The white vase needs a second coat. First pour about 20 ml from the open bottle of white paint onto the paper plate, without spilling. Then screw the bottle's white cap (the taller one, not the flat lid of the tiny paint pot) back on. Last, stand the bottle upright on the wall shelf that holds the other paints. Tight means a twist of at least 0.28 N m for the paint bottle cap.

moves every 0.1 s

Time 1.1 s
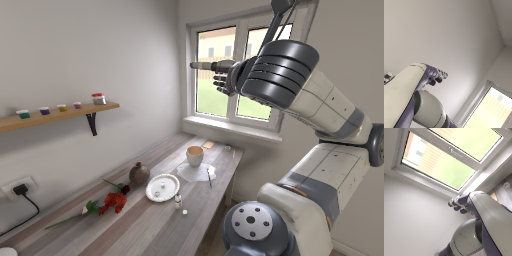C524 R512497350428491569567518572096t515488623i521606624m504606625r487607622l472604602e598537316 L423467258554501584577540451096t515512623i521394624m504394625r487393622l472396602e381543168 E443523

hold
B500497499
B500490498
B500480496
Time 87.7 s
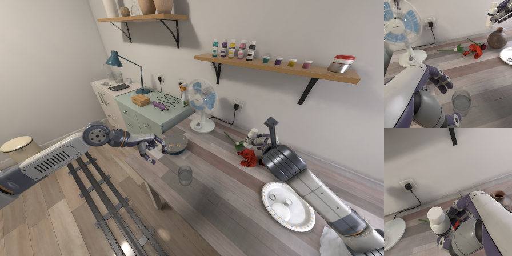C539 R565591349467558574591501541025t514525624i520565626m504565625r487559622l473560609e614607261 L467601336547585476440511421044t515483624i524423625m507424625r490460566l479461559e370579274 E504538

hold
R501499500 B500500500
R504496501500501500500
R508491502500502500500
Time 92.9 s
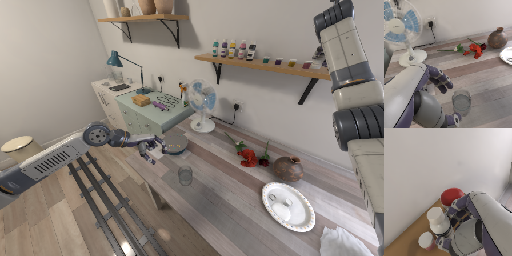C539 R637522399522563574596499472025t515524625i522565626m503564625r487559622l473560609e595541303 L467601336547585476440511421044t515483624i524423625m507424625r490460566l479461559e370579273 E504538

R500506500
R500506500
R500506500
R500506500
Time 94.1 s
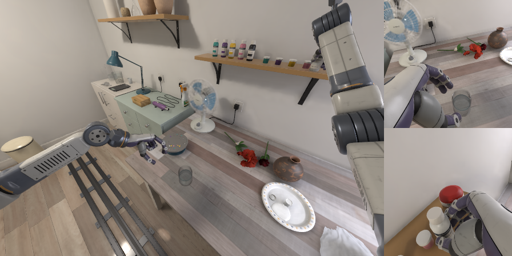C539 R637524399522563574596500472025t516524625i522565626m503564625r487559622l473560609e596543303 L467601336547585476440511421044t515483624i524423625m507424625r490460566l479461559e370579273 E504538

Rt501500500i500499500m500499500
Rt500498500i500502500m500502500r500502500l500502500
Rt500496500i500504500m499504500r500505500l500505500
Rt500493499i500510499m500509499r500516500l500516500
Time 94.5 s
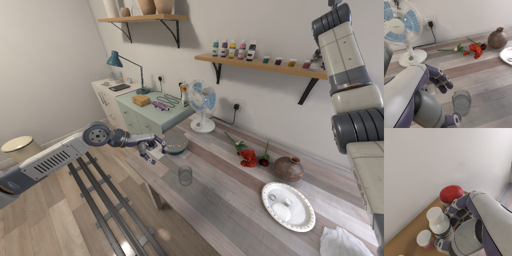C539 R637524399522563574596499472032t516521625i522568626m503567625r487562622l473564610e596543303 L467601336547585476440511421044t515483624i524423625m507424625r490460566l479461559e370579273 E504538

Rt500489499i499515499m500515500r500515500l500515500
Rt500493499i499511500m501512500l500513500
Ri499505500r500509500l500509499
Rt500501500
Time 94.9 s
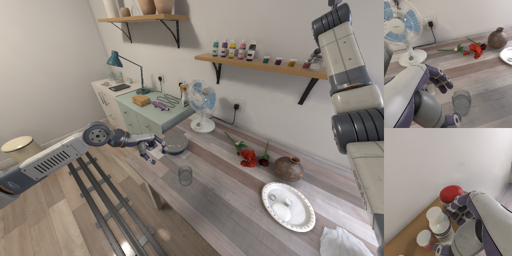C539 R637524399522563574596499472053t516513624i521580625m504580625r487577622l473580609e596543303 L467601336547585476440511421044t515483624i524423625m507424625r490460566l479461559e370579273 E504538

hold
Rl500501500
hold
hold
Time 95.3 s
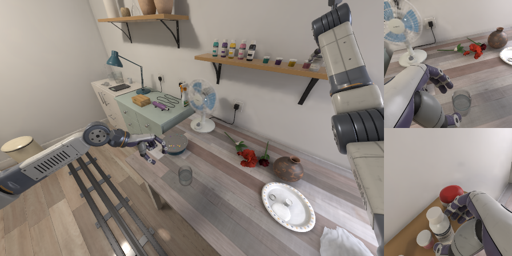C539 R637524399522563574596500472051t515514624i521580625m504580625r487580622l473582609e596543303 L467601336547585476440511421044t515483624i524423625m507424625r490460566l479461559e370579273 E504538

hold
hold
hold
hold
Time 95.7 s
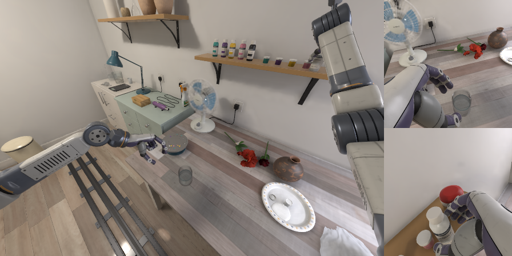C539 R637524399522563574596500472051t515514624i521580625m504580625r487580622l473582609e596543303 L467601336547585476440511421044t515483624i524423625m507424625r490460566l479461559e370579273 E504538

hold
R500500499
R499499497
R498499493
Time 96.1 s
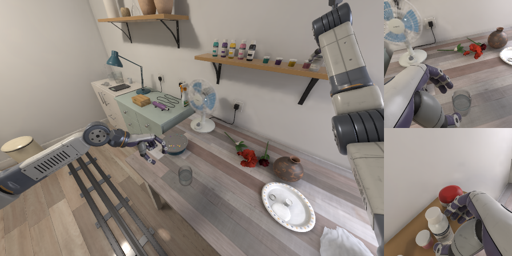C539 R637524398522563574596500472051t515514624i521580625m504580625r487580622l473582609e596544303 L467601336547585476440511421044t515483624i524423625m507424625r490460566l479461559e370579273 E504538

R497498489
R496497483
R494495476
R492494470
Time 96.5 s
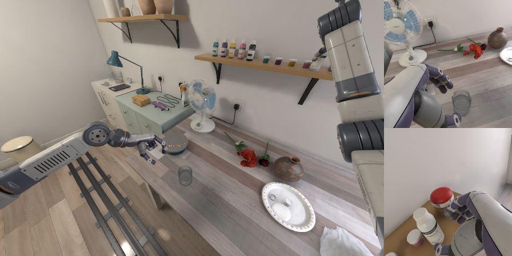C539 R635522390522563574596499472051t515514624i521580625m504580625r487580622l473582609e601548301 L467601336547585476440511421044t515483624i524423625m507424625r490460566l479461559e370579273 E504538

R490494463
R489494458
R487493454e522511485
R489494458
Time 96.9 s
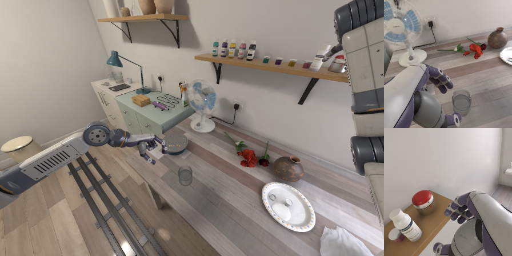C539 R630519373522563575596499472051t515514624i521580625m504580625r487580622l473582609e608554295 L467600336547585476440511421044t515483624i524423625m507424625r490460566l479461559e370579273 E504538

R490493468500499500500e521496483
R493495477e530477472 Le499497499
R495497480e535467463
R497499481499500501500e527469467
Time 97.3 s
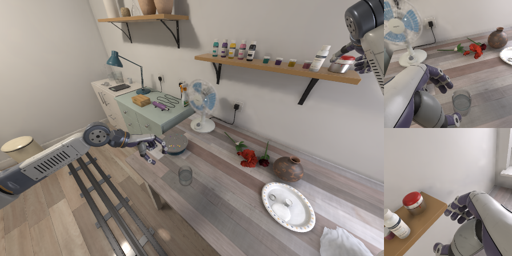C539 R627518363522562575596499473051t515514624i521580625m504580625r487580622l473582609e619549285 L467601336547585476440511421044t515483624i524423625m507424625r490460566l479461559e370579273 E504538

R497499485e517477476
R498500492499500501500e508486487
Re503495495
hold
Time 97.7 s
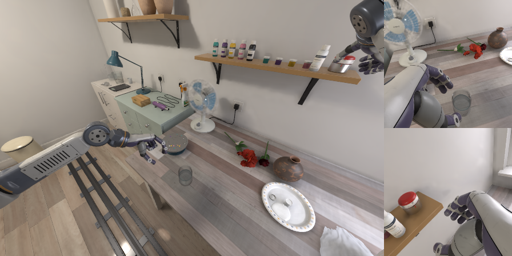C539 R626518360522563574596499472051t515514624i521580625m504580625r487580622l473582609e624542278 L467601336547585476440511421044t515483624i524423625m507424625r490460566l479461559e370579273 E504538

hold
hold
hold
hold
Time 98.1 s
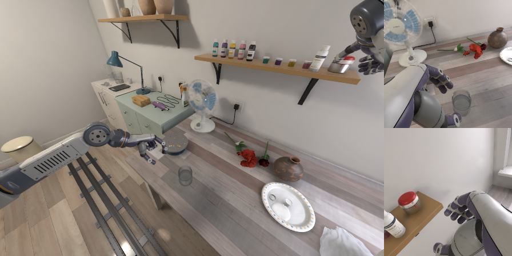C539 R626518360521563574596500473051t515514624i521580625m504580625r487580622l473582609e624542278 L467601336547585476440511421044t515483624i524423625m507424625r490460566l479461559e370579273 E504538

hold
hold
hold
hold
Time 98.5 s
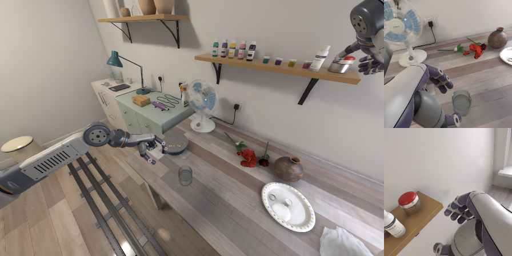C539 R626518360521563574596500473051t515514624i521580625m504580625r487580622l473582609e624542278 L467601336547585476440511421044t515483624i524423625m507424625r490460566l479461559e370579273 E504538

hold
hold
hold
hold
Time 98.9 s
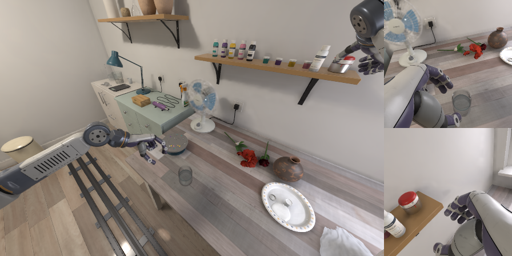C539 R626518360521563574596500473051t515514624i521580625m504580625r487580622l473582609e624542278 L467601336547585476440511421044t515483624i524423625m507424625r490460566l479461559e370579273 E504538

hold
hold
hold
hold
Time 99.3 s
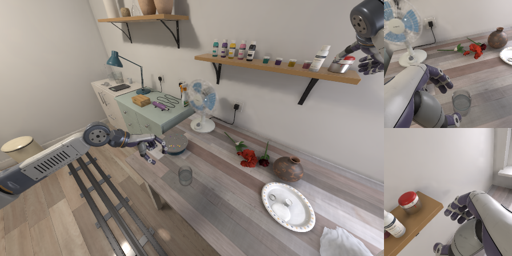C539 R626518360521563574596500473051t515514624i521580625m504580625r487580622l473582609e624542278 L467601336547585476440511421044t515483624i524423625m507424625r490460566l479461559e370579273 E504538

done
